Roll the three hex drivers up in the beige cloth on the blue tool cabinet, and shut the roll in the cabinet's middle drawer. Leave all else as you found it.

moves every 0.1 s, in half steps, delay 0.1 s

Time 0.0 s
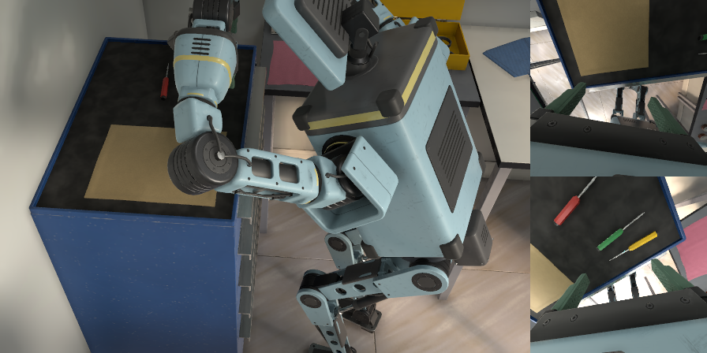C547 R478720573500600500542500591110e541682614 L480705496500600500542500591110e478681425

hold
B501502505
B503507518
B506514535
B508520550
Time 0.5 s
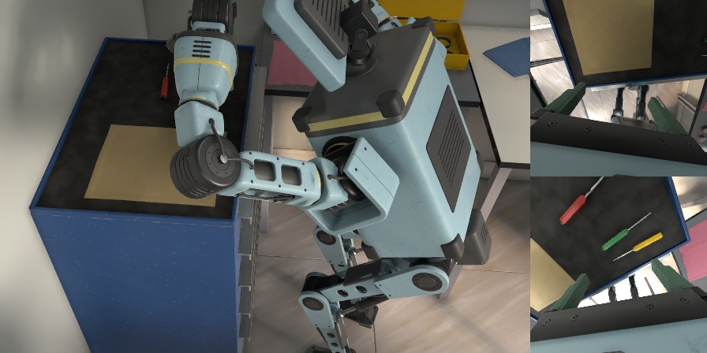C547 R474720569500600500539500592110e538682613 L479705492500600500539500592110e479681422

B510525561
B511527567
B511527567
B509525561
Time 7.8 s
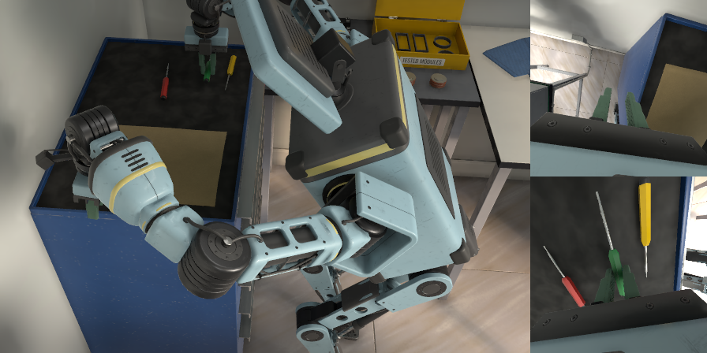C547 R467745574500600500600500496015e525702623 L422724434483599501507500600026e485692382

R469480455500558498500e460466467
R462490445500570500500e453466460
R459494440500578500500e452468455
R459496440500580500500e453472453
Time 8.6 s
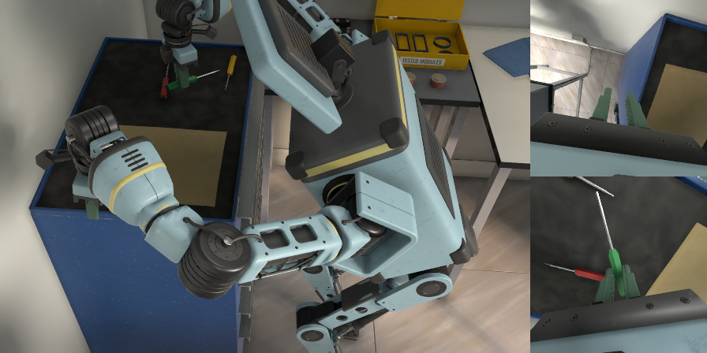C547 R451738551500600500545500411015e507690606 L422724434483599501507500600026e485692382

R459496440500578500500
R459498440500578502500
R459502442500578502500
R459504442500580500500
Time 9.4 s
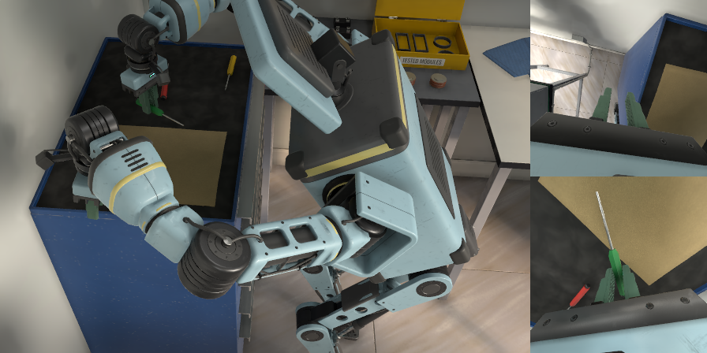C547 R433739525501600500436501424015e492683578 L422724434483599501507500600026e485692382

R459508442500578502500e475504423
R459508442500578500500e480508420
R461508443500576500500
R464512448500570502500
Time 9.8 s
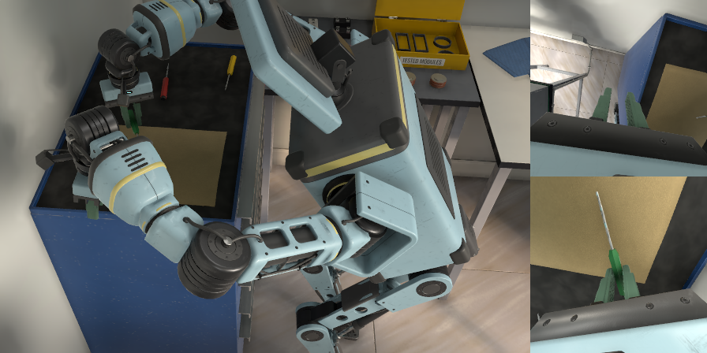C547 R425740512501600500404501472015e486684561 L422724434483599501507500600026e485692382

R472524459500554502500
R481536474500536500500
R490544488500518500500
R496540497
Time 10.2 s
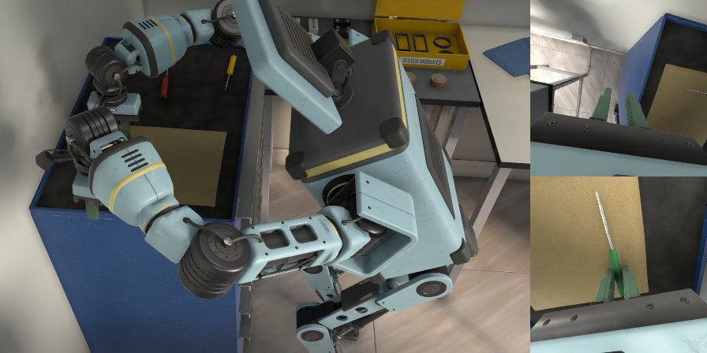C547 R419746504500600500400500507015e483689549 L422724434483599501507500600026e485692382

R500528502
R502514500
R500506500
R500502500500500500510
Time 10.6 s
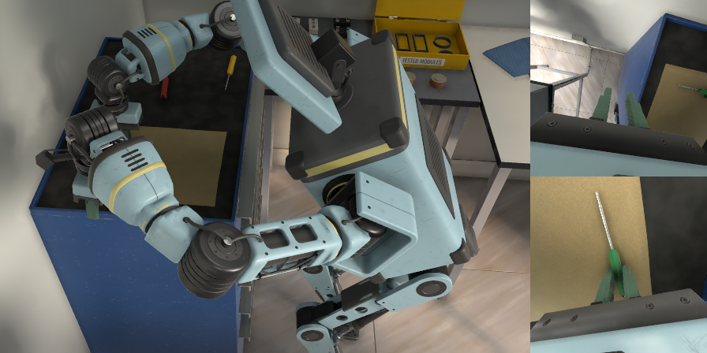C547 R419752504500600500400500508015e482691549 L422724434483599501508500600026e485692382

R500500500500500500508
hold
hold
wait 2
R500492500
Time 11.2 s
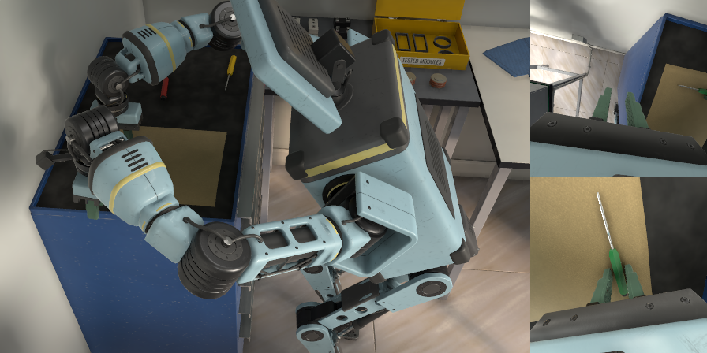C547 R419752505500600500400500508023e482691549 L422724434483599501507500600026e485692382

R500480500
R502462502
R504450509500498500521
R510450529500496500500
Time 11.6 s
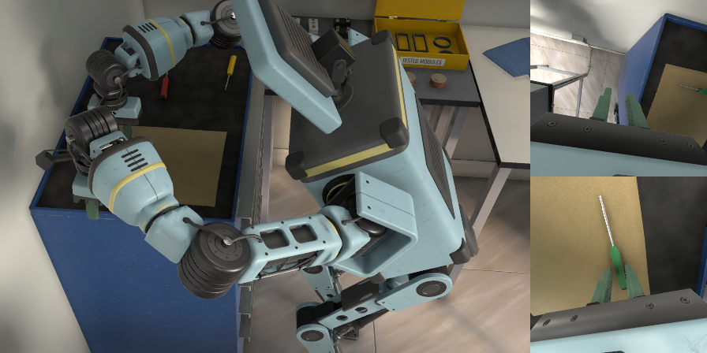C547 R419746505500600500400500507023e483690549 L422724434483599501507500600026e485692382

R516462552500496500500
R521472576500496500500
R528482592500494500500
R531486596500492500500e528490602
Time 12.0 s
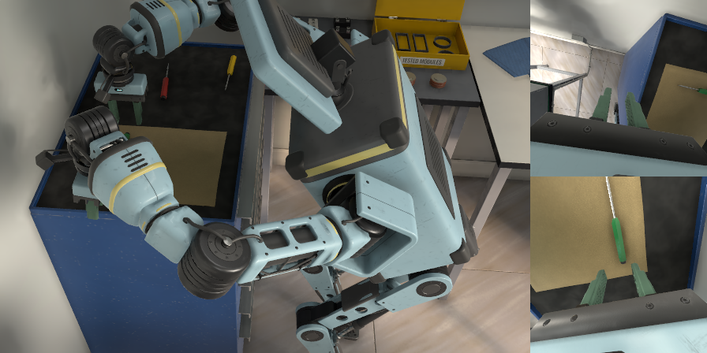C547 R423738517499600500400499504044e486684559 L422724434483599501508500600026e485692382

R531488598500494500500
R531496598500494498500e531508594
R531500598500494498500e532516590
R531506598500494498500
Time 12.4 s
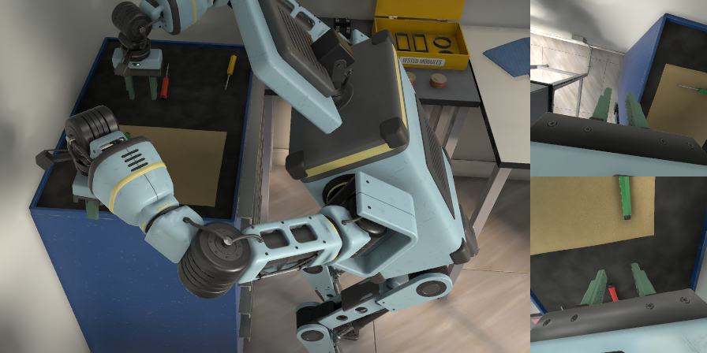C547 R430737538500600500400500499044e493682580 L422724434483599501508500600026e485692382

R531510598500494500500
R530514592500494500500e538526573
R524518581500494500500e532534564
R517526557500496498500
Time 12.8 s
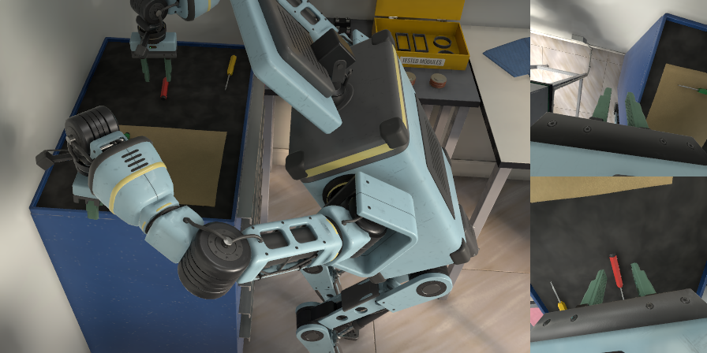C547 R436739559499600500400499495044e501687598 L422724434483599501508500600026e485692382

R510530531
R504528511
R500520502
hold
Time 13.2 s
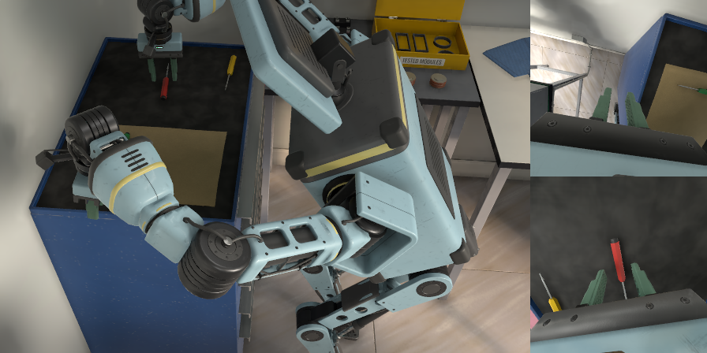C547 R438745565500600500400500493044e504692605 L422724434483599501507500600026e485692382

hold
R500500500500498500500
hold
R500500500500500500500
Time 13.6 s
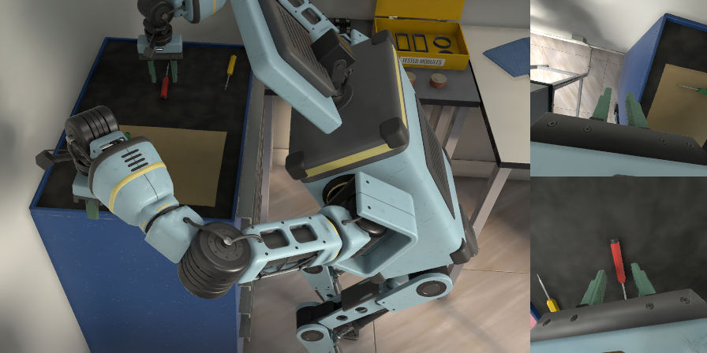C547 R438745565500600500400500492044e504692605 L422724434483599501507500600026e485692382

R500500500
R500504498500502500500
R501508496500504500500
R499516494500506500500
R500520492500506500500
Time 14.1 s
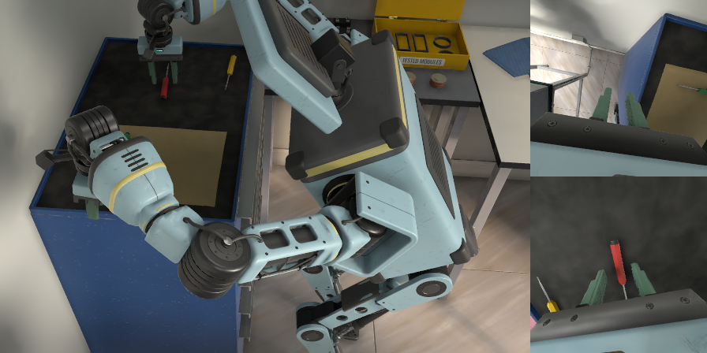C547 R438747564500600500400500495044e504692605 L422724434483599501507500600026e485692382

R501522494500504500500
R500522498
R500518500
R500512500
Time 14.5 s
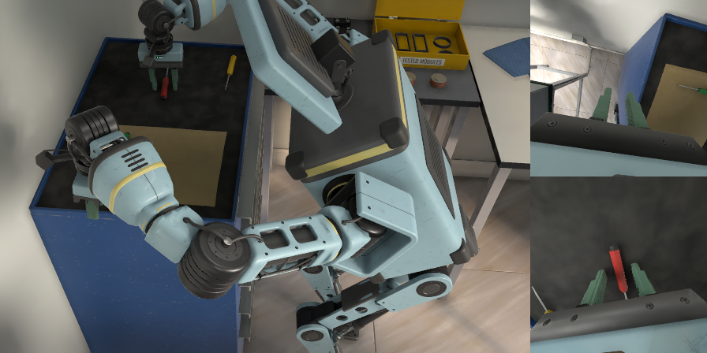C547 R438751563500600500400500497044e503694605 L422724434483599501508500600026e485692382

hold
hold
R500500500500500500465
hold
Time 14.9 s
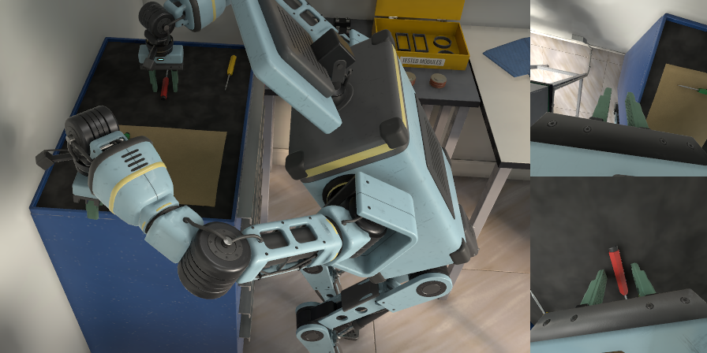C547 R438752563500600500400500497042e503695605 L422724434483599501508500600026e485692382

hold
hold
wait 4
R500490500
R500478500
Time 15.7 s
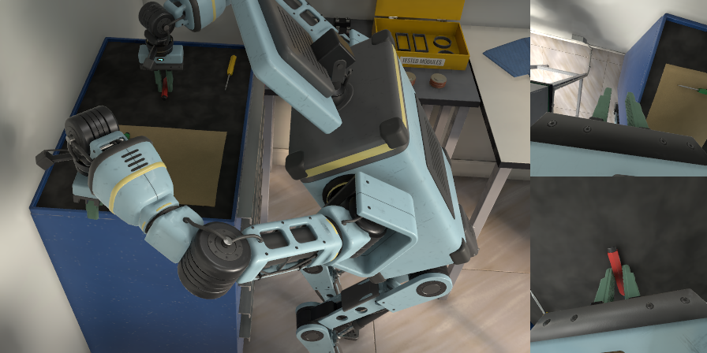C547 R438752563500600500400500497015e503695605 L422724434483599501507500600026e485692382

R500460498
R499450496500496500500
R497450487500480500500
R495462474500464500500
